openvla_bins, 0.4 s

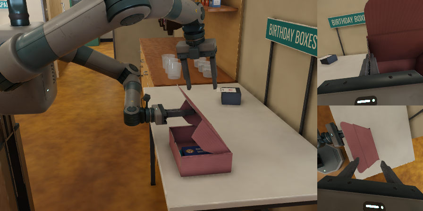R 155 -72 1118, 20 85 49, 94 -1 -35, 83. L 142 27 1361, 99 -7 14, 15 33 -93, 3. Base. Camera 1474, -1 -93 -36

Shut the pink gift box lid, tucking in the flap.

139 113 198 104 77 127 197 128 128 128 128 128 128 9 128 128 128
